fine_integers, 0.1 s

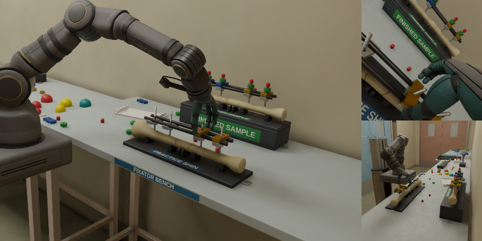R 361 -425 112, 0 0 -100, 100 0 0, 58, tips 13 3 104, 20 74 105, 6 74 105. Base. Camera -409 -929 423, 76 57 -31, 62 -78 7
36111,-42544,11198,22184,22221,1,5826,1276,290,10446,2003,7368,10523,577,7385,10531,0,0,0

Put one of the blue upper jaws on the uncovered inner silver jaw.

36425,-42053,13594,22169,22220,-7,5823,1279,418,10445,2002,7283,10520,575,7354,10529,-2,-10,0
